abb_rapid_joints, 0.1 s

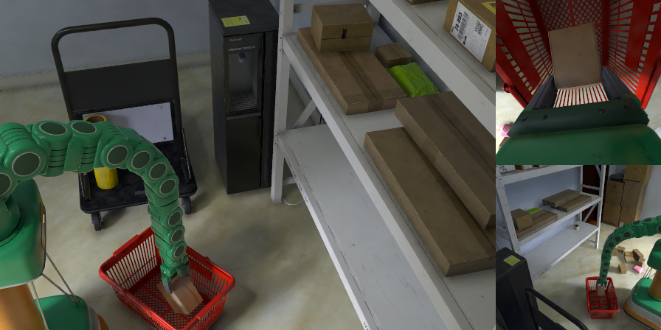R joints -23 37 0 17 -10 0 85, 522 187 234, 3 1 -100, 80 60 3, 82. Camera 439 -1120 1959, 19 72 -67, 97 -25 1
MoveAbsJ [-22.5,37.2,0.5,16.7,-10.4,-0.2,85.1], vmax, fine, tool0;
g_MoveTo 81.8;

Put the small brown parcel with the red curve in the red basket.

MoveAbsJ [-22.6,37.3,0.5,16.7,-10.4,-0.3,85.0], vmax, fine, tool0;
g_MoveTo 71.8;
